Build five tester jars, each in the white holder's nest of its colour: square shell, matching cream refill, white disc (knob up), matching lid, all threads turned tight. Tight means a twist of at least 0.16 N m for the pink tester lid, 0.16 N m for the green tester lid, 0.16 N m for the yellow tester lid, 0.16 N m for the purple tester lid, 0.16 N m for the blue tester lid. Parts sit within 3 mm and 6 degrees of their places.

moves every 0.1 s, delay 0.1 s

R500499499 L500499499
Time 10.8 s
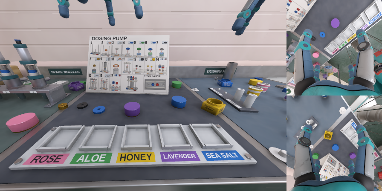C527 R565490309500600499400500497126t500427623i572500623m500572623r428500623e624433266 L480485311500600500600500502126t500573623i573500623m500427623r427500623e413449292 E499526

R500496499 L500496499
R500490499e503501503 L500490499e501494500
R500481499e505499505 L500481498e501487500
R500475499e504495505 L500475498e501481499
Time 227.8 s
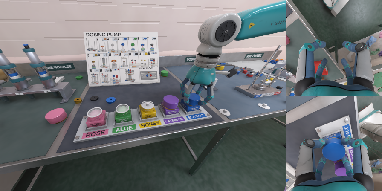C535 R548555325500600500413500450049t500469622i531500623m500531623r468500623e617483314 L407535249500600500547500412060t500536623i536500623m500464623r464500623e366465193 E471534

R501499500
hold
hold
Rt500503500i495500499m500494499r506500499
R501499500500500500500t500501500i499500500m500499500r501500500
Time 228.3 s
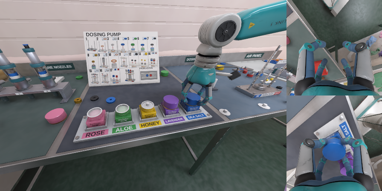C535 R548555325500600500410500456049t500469623i531500623m500531623r468500623e617483314 L407535249500600500547500412060t500536623i536500623m500464623r464500623e366465193 E471534

R501499500500499500500t500499500i501500500m500501500r499500500
R501498500t500497500i503500500m500502500r497500500
R500494500500501500500t500496500i504500500m500503500r496500500
R501488500500502500500i503500500r497500500
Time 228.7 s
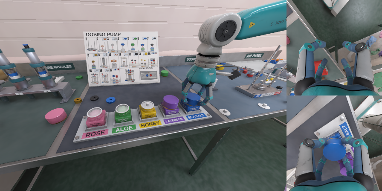C535 R548554325500600500410500456055t500466623i534500623m500535623r465500623e617482314 L407535249500600500547500412060t500536623i536500623m500464623r464500623e366465192 E471534

R507479501500502500500
R517472502i502500500m500501500
R535475504i501500500m500501500
R550484504t500499500i501500500
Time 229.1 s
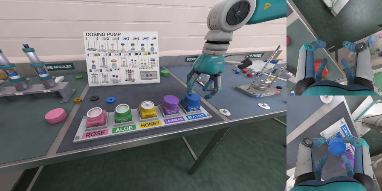C535 R556545326500600500410500457058t500464623i536500623m500536623r464500623e624471309 L407535249500600500548500412060t500536623i536500623m500464623r464500623e366465192 E471534

R558490502i501500500
R560493500t500499500r499500500
R559495500
R559496501
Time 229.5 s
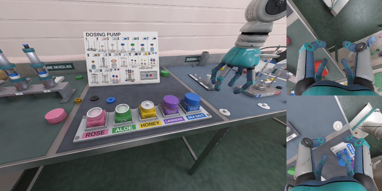C535 R581542327500600500410499457060t500463623i537500623m500537623r463500623e631448293 L407535249500600500547500412060t500536623i536500623m500464623r464500623e366465193 E471534

R560497503
R560497503
R559497503
R559498503500499499500e500489487
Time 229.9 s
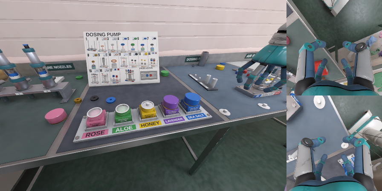C535 R606541328499600500409499458060t500463623i537500623m500537623r463500623e629435284 L407535249500600500547500412060t500536623i536500623m500464623r464500623e366465193 E471534

R559501503e503497491
R557506502e504503496
R543515501
R525521501
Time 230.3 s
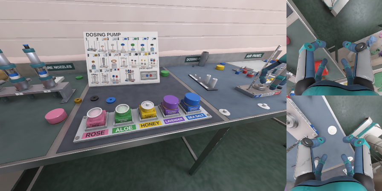C535 R629544330500600500409500458060t500463623i537500623m500537623r463500623e631436283 L407535249500600500547500412060t500536623i536500623m500464623r464500623e366465193 E471534

R511517500
R504509500
R500503499
hold
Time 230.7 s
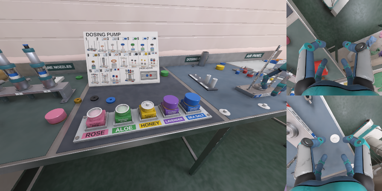C535 R632550330500600500410500457060t500463623i537500623m500537623r463500623e632439285 L407535249500600500547500412060t500536623i536500623m500464623r464500623e366465193 E471534

hold
hold
R500500500500497500500t500508500i492500500m500491500r508500500
R500501500500493500500t500511500i488500500m500488500r512500500
R500502499500492500500t500511500i488500500m500488500r512500500
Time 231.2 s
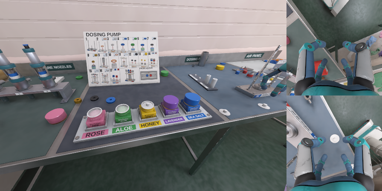C535 R632550330500600500411500454052t500468623i533500623m500533623r466500623e632440285 L407535249500600500547500412060t500536623i536500623m500464623r464500623e366465193 E471534

R499503499500492500500t500511500i488500500m500487500r512500500
R499503499500492500500t500505500i496500500m500496499r505500500
R500503500500492500500t500504499i493500498m500492497r507500498
R500503500500492500500t500503500i497500500m500496500r504500500
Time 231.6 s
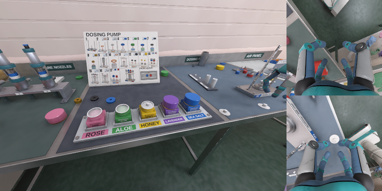C535 R631552330500600500417500444029t500479623i522500623m500521623r478500623e632441286 L407535249500600500547500412060t500536623i536500623m500464623r464500623e366465193 E471534

R499504500500492500500t500504500i496500500r504500500
R499504499500492500500t500500501i501500500m500501500r499500500
R500505499500492500500t500503499i494500498m500495498r506500498
R500506499500492500500t500501500i498500500m500499500r502500500
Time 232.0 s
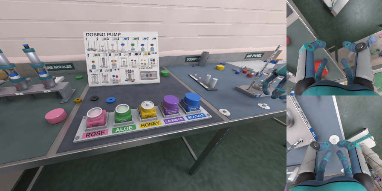C535 R631554330500600500425500434023t500481623i519500623m500518623r481500623e632442287 L407535249500600500547500412060t500536623i536500623m500464623r464500623e366465192 E471534

R499507499500492500500t500503499i497500499m500497499r503500499
R499508500500494500500t500505498i494500497m500493497r507500497
R500509500501496500500t500500501i500500501m500501501r499500501
R500510500501498500500t500501500i499500500m500499500r501500500
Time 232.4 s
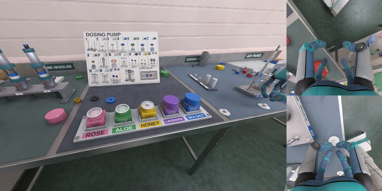C535 R631558330500600500432500427014t500486621i514500621m500513621r487500621e633445288 L407535249500600500547500412060t500536623i536500623m500464623r464500623e366465193 E471534

R500510499500499500500t500504498i495500498m500495498r505500498
R500510499t500499500i502500501m500502501r498500501
R501510500t500497501m500504502r496500502
R501510500t500496502
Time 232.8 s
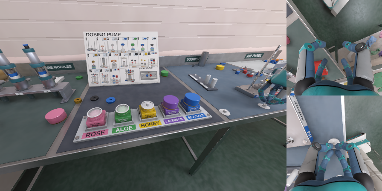C535 R631562330500600500433500426014t500486622i513500621m500513621r487500621e633449290 L407535249500600500547500412060t500536623i536500623m500464623r464500623e366465192 E471534

R500509499
R500505499
hold
hold
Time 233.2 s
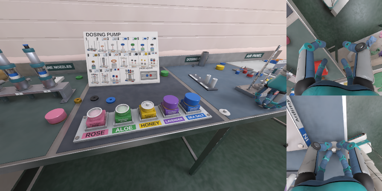C535 R631566330500600500433500426020t500483623i516500623m500516623r484500623e633451291 L407535249500600500547500412060t500536623i536500623m500464623r464500623e366465192 E471534

hold
R500499500500499500500t500504500i497500500m500497500r504500500
Rt500505500i496500500m500496500
R501499500500498500500t500505500m500495500r505500500
R501499500t500505500i496500500m500495500r505500500
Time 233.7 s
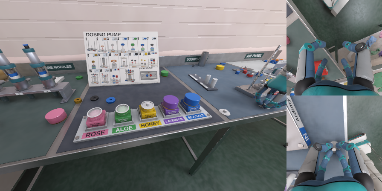C535 R631566330500600500434500425013t500487623i514500623m500514623r487500623e633451291 L407535249500600500547500412060t500536623i536500623m500464623r464500623e366465193 E471534

R501498500500501500500t500505500i496500500m500495500r505500500
R500496500500502500500t500500499i496500500m500501500r501500500
R500490500t500502499i499500500m500498499r502500499
R499483499t500506497i494500497m500492496r508500496
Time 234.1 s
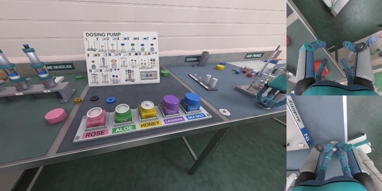C535 R631564330500600500433500426010t500489623i511500624m500512624r488500624e633449290 L407535249500600500547500412060t500536623i536500623m500464623r464500623e366465192 E471534

R493473499t500509496i490500494m500487493r513500493
R483466499t500510495i487500493m500485492r515500492
R463470499500499500500i488500493
R445478498500497500500
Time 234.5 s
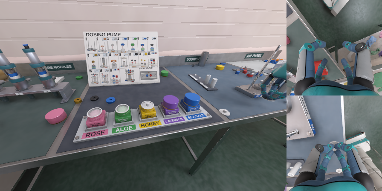C535 R623552330500600500433500425007t500490623i510500623m500511623r490500623e632441287 L407535249500600500547500412060t500536623i536500623m500464623r464500623e366465193 E471534

R435485497500497500500
R434489497500498500500
R433491497500498501500
R433492498500497501500
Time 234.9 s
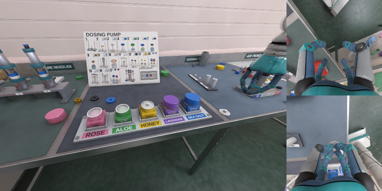C535 R598547328501600500437500423007t500490623i510500623m500510623r490500623e631442288 L407535249500600500547500412060t500536623i536500623m500464623r464500623e366465193 E471534

R434492498500497500500
R434492497500498500500
R433492496500498501500e482543538
R433492495500497501500e474542541
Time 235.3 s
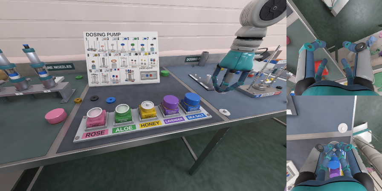C535 R566544327500600500440500420007t500490623i510500623m500510623r490500623e628461303 L407535249500600500547500412060t500536623i536500623m500464623r464500623e366465192 E471534

R433491492500497501500
R435492488499498500500
R435493486499497500500
R434492485500497500500
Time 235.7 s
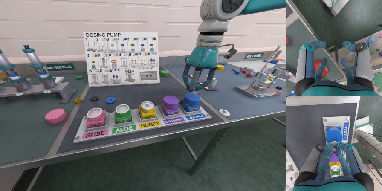C535 R538541323500600500444500417007t500490623i510500623m500510623r490500623e609479321 L407535249500600500547500412060t500536623i536500623m500464623r464500623e366466193 E471534

R435492484500497501500
R434492484500497501500
R436493485500497500500e430512517
R434493485500497500500e427507511
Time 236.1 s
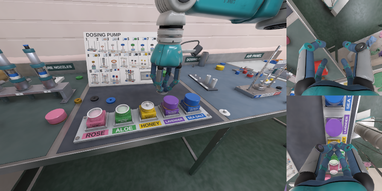C535 R509538316500600500448500415007t500490623i510500623m500510623r490500623e580488331 L407535249500600500547500412060t500536623i536500623m500464623r464500623e366466192 E471534

R435495485500497501500e431504504
R434496485500497501500
R435498485500497501500
R436501485500497500500
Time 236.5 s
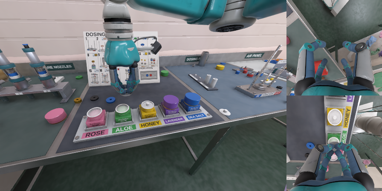C535 R481537310500600500452500413007t500490623i510500623m500510623r490500623e550489330 L407535249500600500547500412060t500536623i536500623m500464623r464500623e366465192 E471534

R444509487500498500500
R455516490500498500500
R475519495
R491520498
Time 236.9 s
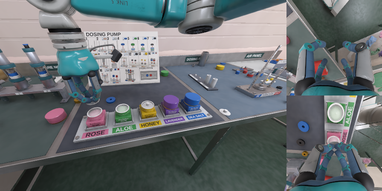C535 R462543306501600500454500411007t500490623i510500623m500510623r490500623e532490323 L407535249500600500547500412060t500536623i536500623m500464623r464500623e366465192 E471534

R500514499
R501505499
hold
R501499500
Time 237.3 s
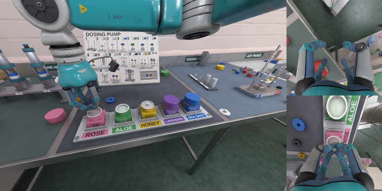C535 R461547306500600500454500411007t500490623i510500623m500510623r490500623e532492322 L407535249500600500547500412060t500536623i536500623m500464623r464500623e366465192 E471534

R501499500
hold
hold
R501501501
R503503502
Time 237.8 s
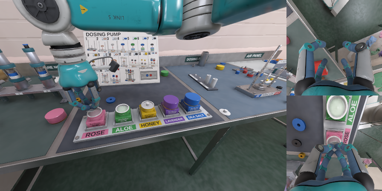C535 R462547306500600500454500411007t500490623i510500623m500510623r490500623e532493322 L407535249500600500547500412060t500536623i536500623m500464623r464500623e366465192 E471534

R503505501
R502506500
R500506500
R500505500
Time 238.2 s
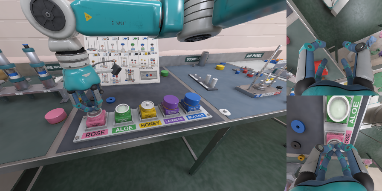C535 R462550307500600500454500411007t500490623i510500623m500510623r490500623e533494322 L407535249500600500547500412060t500536623i536500623m500464623r464500623e366465192 E471534

R500506499
R501506499
R501503499
hold
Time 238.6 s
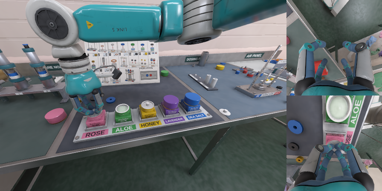C535 R462553307500600500454500411007t500490623i510500623m500510623r490500623e533495322 L407535249500600500547500412060t500536623i536500623m500464623r464500623e366465192 E471534

hold
R501499500500499500500t500507496i491500495m500490495r510500494
Rt500502499i497500499m500496499r504500499
R501499500501499500500t500499500i501500500m500501500r499500500
R500498500501499500500t500498500i502500500m500502500r498500500
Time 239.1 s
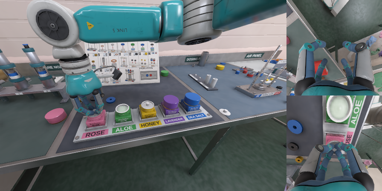C535 R462553307500600500455500411008t500490623i511500623m500511624r489500624e533495322 L407535249500600500547500412060t500536623i536500623m500464623r464500623e366465192 E471534

R501494500500500500500t500497500i503500500m500503500r497500500
R503489500500501500500t500496500i504500500m500504500r496500500
R513482502t500488500i512500500m500512500r488500500
R526478505500501500500t500489500
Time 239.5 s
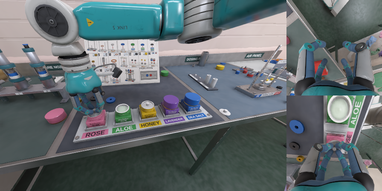C535 R463550307500600500455500411016t500486623i515500623m500515623r486500624e535493323 L407535249500600500547500412060t500536623i536500623m500464623r464500623e366465192 E471534

R544481510
R558487513
R564492513
R565494513
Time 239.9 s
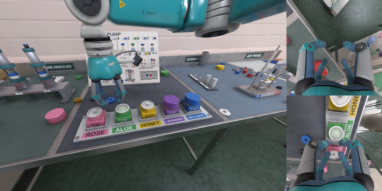C535 R483543312500600500454500411035t500476623i524500623m500525624r476500624e557491330 L407535249500600500547500412060t500536623i536500623m500464623r464500623e366465192 E471534

R566496514500500500500
R565497513
R566498513
R565497513
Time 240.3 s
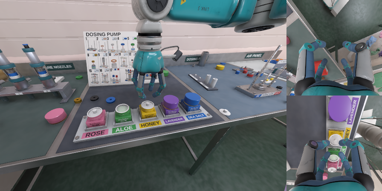C535 R512542318500600500454500411036t500476623i525500623m500525624r476500624e587487329 L407535249500600500547500412060t500536623i536500623m500464623r464500623e366465192 E471534

R565497512
R567497512
R567497512
R567497511
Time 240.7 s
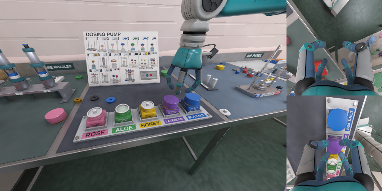C535 R540541324500600500454500411036t500476623i525500623m500525624r476500624e614475317 L407535249500600500548500412060t500536623i536500623m500464623r464500623e366465192 E471534

R566497508
R567497504
R566501493
R560505484
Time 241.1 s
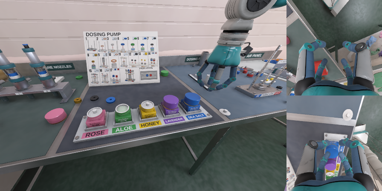C535 R568541326499600500454500411036t500476623i525500623m500525624r476500624e630455298 L407535249500600500547500412060t500536623i536500623m500464623r464500623e366465192 E471534

R543514483500499499500
R524521487
R510517494
R503509498
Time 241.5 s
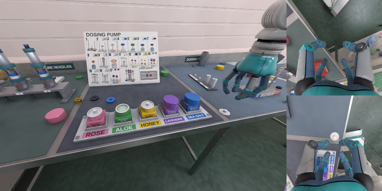C535 R584548320500600500455500411036t500476623i525500623m500525624r476500624e632448292 L407535249500600500547500412060t500536623i536500623m500464623r464500623e366465193 E471534

hold
hold
R500499500
hold
hold
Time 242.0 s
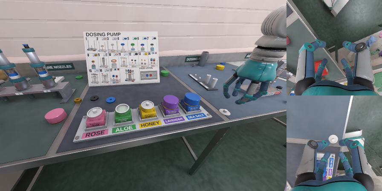C535 R584550320500600500454500411036t500476623i525500623m500525624r476500624e632449293 L407535249500600500547500412060t500536623i536500623m500464623r464500623e366465192 E471534

hold
R499504500500508500500t500506500i495500500m500494500r506500500
R497510501500516500500
R497516501501517500500t500506500i495500500m500494500r506500500
R497519501501515500500i495500500m500495500
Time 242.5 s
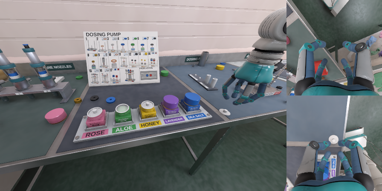C535 R583552320500600500445500417028t500480623i522500623m500521624r479500624e632451294 L407535249500600500547500412060t500536623i536500623m500464623r464500623e366465193 E471534

R498521501500510500500t500504498i495500498m500494497r507500497
R500523500t500501500i498500500m500498500r501500500
R500520499
R500515499i500500501m500501501r498500501
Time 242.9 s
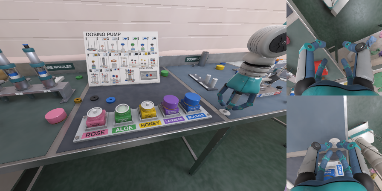C535 R582563320500600500433500426019t500484623i517500623m500516623r484500623e632462298 L407535249500600500547500412060t500536623i536500623m500464623r464500623e366465192 E471534

R501507500
R500502500
hold
hold
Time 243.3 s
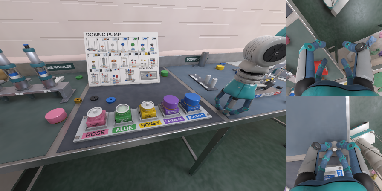C535 R582565321500600500433500426019t500483623i517500623m500516623r484500623e632464299 L407535249500600500548500412060t500536623i536500623m500464623r464500623e366465193 E471534

R501500499t500506500i495500500m500496500r505500500
R501499499500499500500
R501499499500498500500t500500499i495500500m500495500r505500500
Ri495500500m500501500r505500500
R500498500i495500500m500501500r505500500
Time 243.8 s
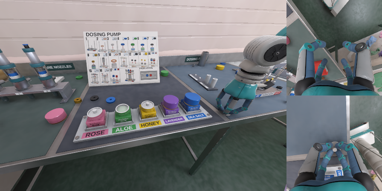C535 R582565320500600500434500425015t500485623i512500623m500513623r489500623e632463299 L407535249500600500547500412060t500536623i536500623m500464623r464500623e366465193 E471534

R500496500500501500500t500503499i498500499m500498499r502500499
R500491500500502500500t500506498i493500496m500492497r507500496
R499483500t500509497i488500493m500487494r512500493
R496470502t500508496i487500492m500486493r513500492
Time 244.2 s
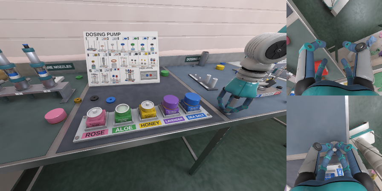C535 R582562320500600500433500426009t500489621i511500623m500511622r490500623e632460298 L407535249500600500547500412060t500536623i536500623m500464623r464500623e366465192 E471534

R490461505500499501500
R475463512500498501500
R459471517500496500500t500504498e491514519
R448479513500496500500e482529531
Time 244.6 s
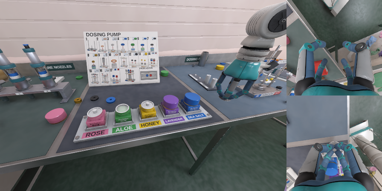C535 R572547325500600500435500424007t500490621i510500623m500511622r490500623e630458300 L407535249500600500547500412060t500536623i536500623m500464623r464500623e366465193 E471534

R442483504500496500500e477534535
R441487495500496500500e469536537
R440488490500496500500e463534537
R441490487500496500500e454530536
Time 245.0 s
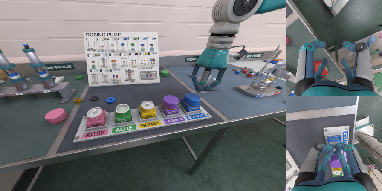C535 R550542325500600500439500420007t500490621i510500623m500511622r490500623e621469312 L407535249500600500547500412060t500536623i536500623m500464623r464500623e366465193 E471534

R442491486500495501500
R442492485500495501500
R441492485500496500500
R440493486500496500500
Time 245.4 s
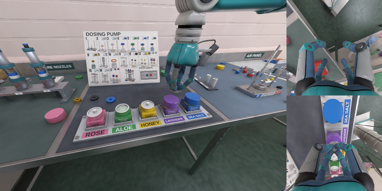C535 R521538318500600500446500416007t500490621i510500623m500511622r490500623e593483328 L407535249500600500547500412060t500536623i536500623m500464623r464500623e366465192 E471534

R441494488500496500500
R441497488500495501500
R442500488500495501500
R447507490500496500500
